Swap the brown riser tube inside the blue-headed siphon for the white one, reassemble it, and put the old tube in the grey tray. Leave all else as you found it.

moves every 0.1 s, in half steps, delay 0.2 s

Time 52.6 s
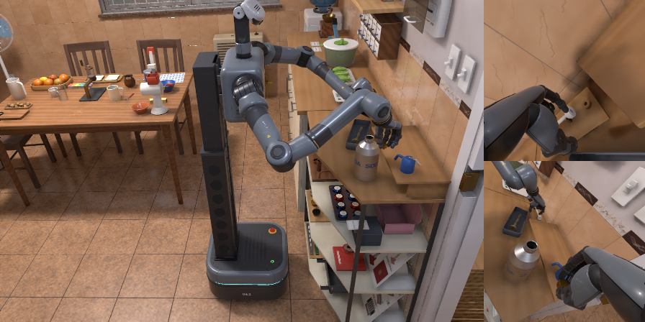C534 R613700557500600500579500561013t517534622i525562624m506564624r486559621e516690529 L653740684506597525400507494030t517486623i526422625m506456575r487459567e561676732

L536502514503496497500
L516500506
hold
L500500500
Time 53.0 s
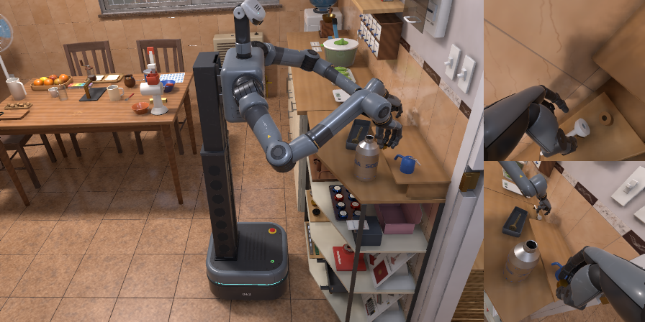C534 R613700557500600500579500561013t517534622i525562624m506564624r486559621e516690529 L666742689505596529401508488030t517485623i526422625m506456575r487459567e565676722

hold
L500502500
L498514499
L495528497500502500500
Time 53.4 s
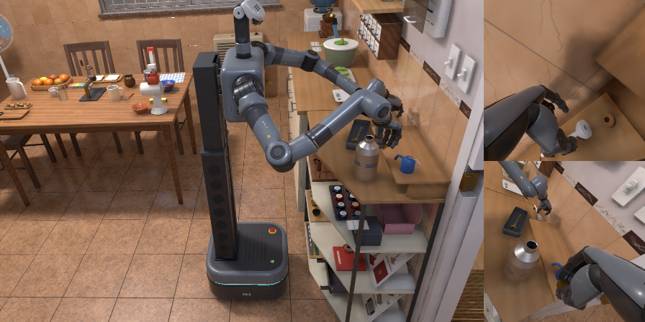C534 R613700557500600500579500561013t517534622i525562624m506564624r486559621e516690529 L666742689505596529401509488030t517485623i526422625m506456575r487459567e565677721

L495540497
L496544499500502500500t500497500i500503500
L496536501500502500500t500492500i499509500
L498520499t500488500i499512500
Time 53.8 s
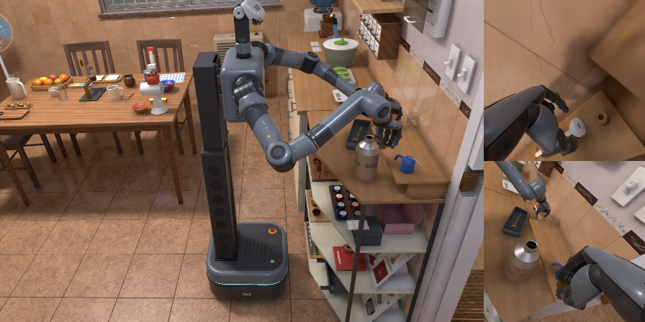C534 R613700557500600500579500561013t517534622i525562624m506564624r486559621e516690529 L666747689505596529401509489030t517485623i526422625m506456575r487459567e565679720

L500508500t500489500i499512500
Lt500490500i499506500
Lt501496499i499507498
Lt502481495i498521492m500500497r500500497
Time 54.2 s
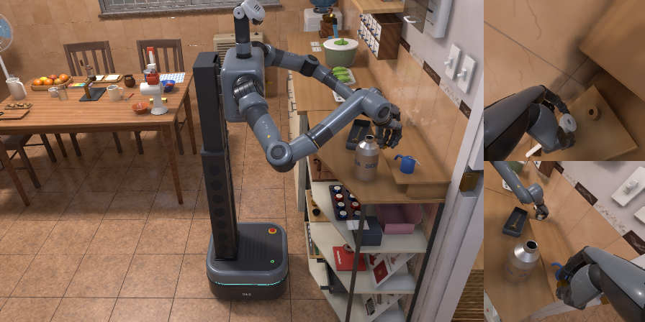C534 R613700557500600500579500561013t517534622i525562624m506564624r486559621e516690529 L665752689506596529401509489017t516477624i525431625m506456575r487459567e564682719

Lt504468488i497533484
Lt505464486i497535483m500500497
Lt507462485i497536482m500500497r500500497
Lm500500497r500500497
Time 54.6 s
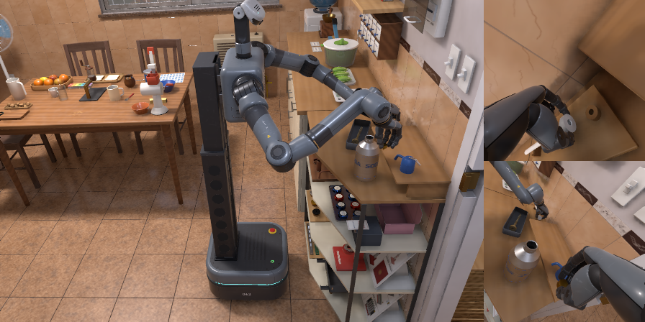C534 R613700557500600500579500561013t517534622i525562624m506564624r486559621e516690529 L665752689506596529401509489014t515476623i525434625m506456573r487459565e564682719

Lt511464485m500500497
Lm500500497r500500497
L500498500
L500488500m500500497r500499497
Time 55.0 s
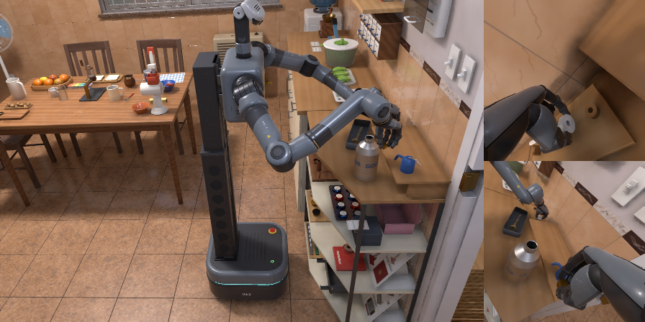C534 R613700557500600500579500561013t517534622i525562624m506564624r486559621e516690529 L665752689506596529401509489013t511475623i525434624m506456570r487459562e564682719

L498476499
L495456495496500499500t512464486m500500497r500499498e503474522
L490438486492500500500
L479426466482498500500
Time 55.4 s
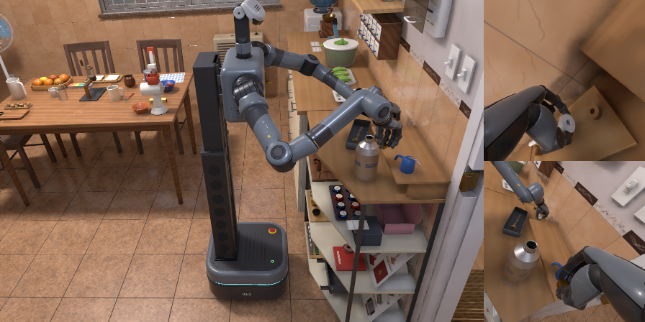C534 R613700557500600500579500561013t517534622i525562624m506564624r486559621e516690529 L665750688506596529401509489013t512474623i525434625m506456566r487458558e564681720

L466424447471498501500t511464485m500499499r500499499
L457424432465498500500
R500498500500500498500 L453426427461496501500
L453428425459496502500e492486525
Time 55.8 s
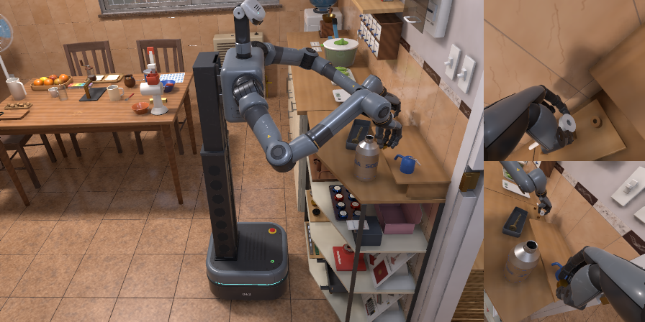C534 R613700557500600500579500561013t517534622i525562624m506564624r486559621e516690529 L661736681506599516401508487013t514475623i525434625m506456564r487458557e564675727

L452426423459498502500e491486523
L452426423459498502500e492490518
L452428423457496502500
R498500500t505523492i499482493m500491497 L452428423457496502500
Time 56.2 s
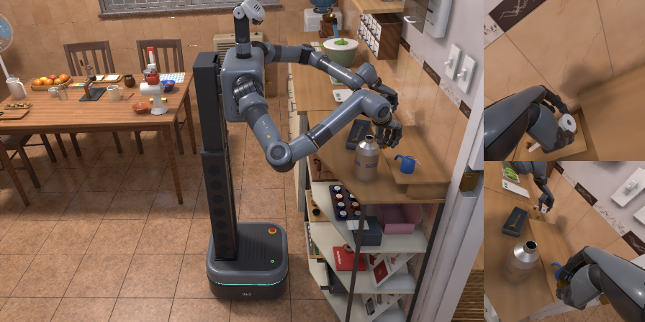C534 R613700557500600500579500561013t517534622i525562624m506564624r486559621e516690529 L652722666506599491401505484014t515475623i525434625m506455564r486457557e561672733

L453430425459498502500
L453432427459498500500
L455434427459498500500
Rt503522491i499484494m500493497 L455432425459498502500e501514489
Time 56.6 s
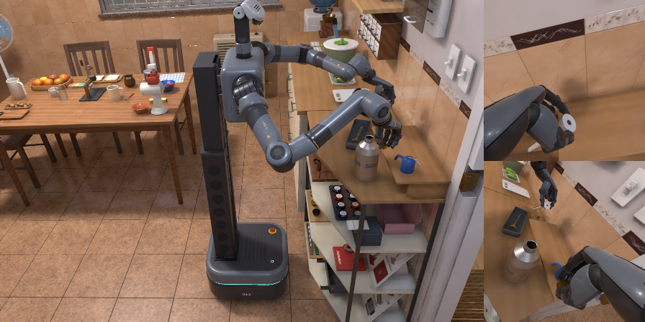C534 R613700557500600500579500561013t517533623i525562624m506563624r486559621e516690529 L641704646506590457402498481014t515475623i525434625m506455564r486457557e560673735

Rt503521492i499485494 L452432423457496502500e504514484
Rt503520492m500494497 L452432423457496500500
L452434421457498500500
L452432421457498500500
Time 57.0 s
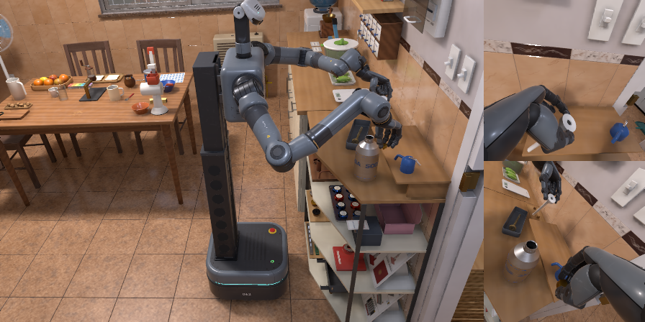C534 R613700557500600500579500561013t517533623i525562624m506563624r486559621e516690529 L631688629508573432402491480014t515475623i525434625m506455564r486457557e560676734

Rt503522491i499484494m500493497 L452436423457496500500
Rt503524490 L454438423459496500500
L457448426465498498500e505532445
Rt504525490i499483493m500492497 L461464435475498500500e506522449
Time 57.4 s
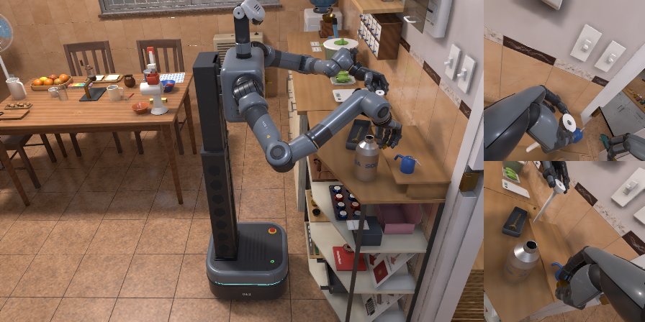C534 R613700557500600500579500561013t517533623i525562624m506563624r486559621e516690529 L621673611509548413403485481014t515475623i525434625m506455564r486457557e561684725

L469482448485498499500e504516456
L479496464494500499500
Rt504524490 L487500479
hold
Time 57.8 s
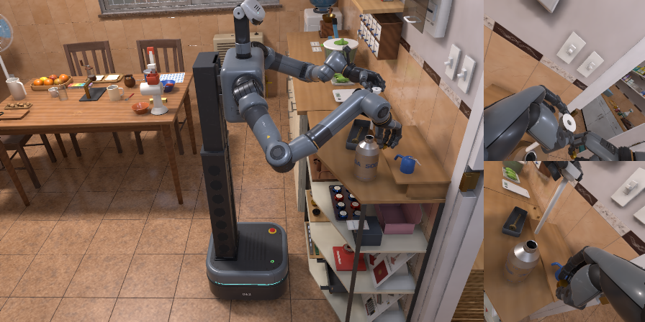C534 R613700557500600500579500561013t517534623i525562624m506563624r486559621e516690529 L613665597511530405403482483014t515475623i525434625m506455564r486457557e562689714

L498500499
hold
Lt510463484i497537481
L500502500
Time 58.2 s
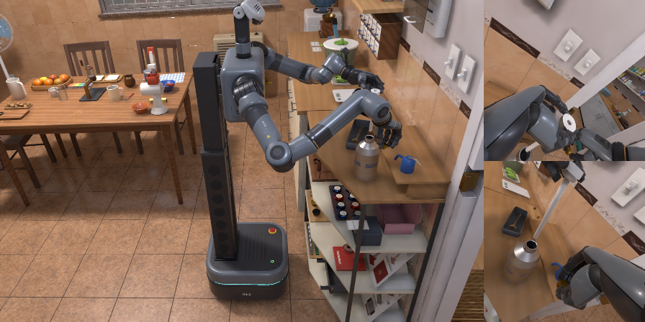C534 R613700557500600500579500561013t517534623i525562624m506563624r486559621e516690529 L611665594511529405403482483014t515475623i525434625m506455564r486457557e563690712

L499504496
L496508493
L496520493
L496534493
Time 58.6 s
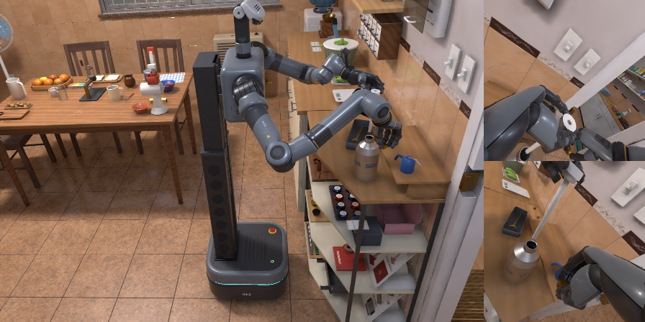C534 R613700557500600500579500561013t517534623i525562624m506563624r486559621e516690529 L611665593511529405403482483014t516475623i525434625m506455564r486457557e562690711

L499546496
L500558502e482528511
L501574504e475534514
L503588505e468542514
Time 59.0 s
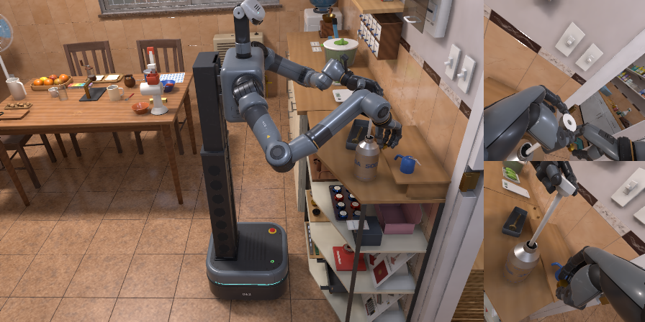C534 R613700557500600500579500561013t517534623i525562624m506563624r486559621e516690529 L610670592511529405403482483014t516475623i525434625m506455564r486457557e560694711

L503596503e464544511
L501598504e463544509
L501592504e464540505
L501584504e466536502
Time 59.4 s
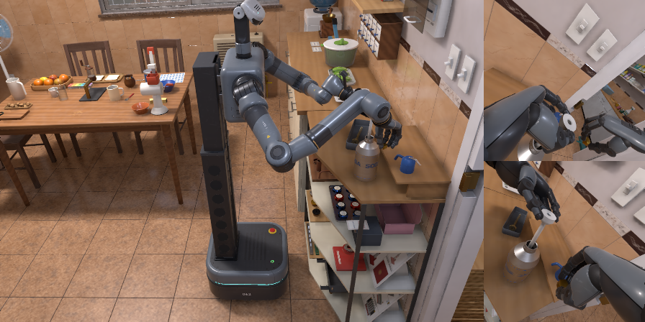C534 R613700557500600500579500561013t517534623i525562624m506563624r486559621e516690529 L611690593511529405403482483014t516475623i525434625m506455564r486457557e554702714

L500564502e473526498
L500546502t507471491i498529488e481518498
L500526502t502490498i499510497e487512499
L500516502t500501500i500499500e494506499
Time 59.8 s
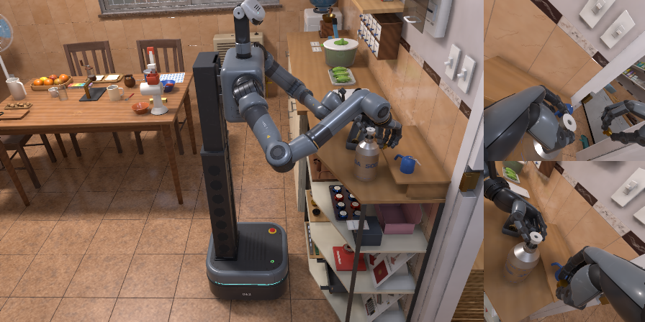C534 R613700557500600500579500561013t517534623i525562624m506563624r486559621e516690529 L611708593511530405403482483014t516475623i525434625m506455564r486457557e547710714

L500506500t500501500i500499500e498502500
Lt500501500i500499500
Lt500502500i500499500
Lt501505500i501495500m500500502r500501502
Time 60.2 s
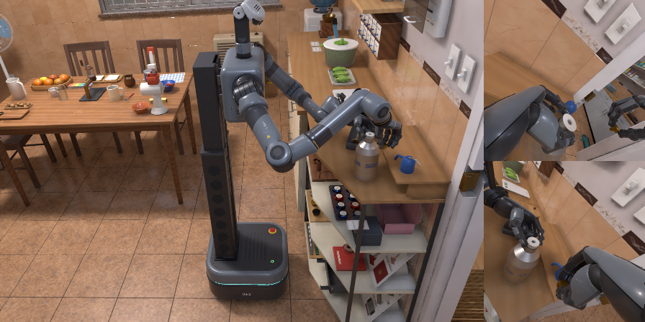C534 R613700557500600500579500561013t517534623i525562624m506563624r486559621e516690529 L611712593511529405403482483018t516477623i525431625m506455564r486457557e545711714

Lt501511500i501488500m500501505r500501505
Lt501509500i501490500m500502507r500503507
Lt500505500i501495500m500501508r500502507
Lr500501505
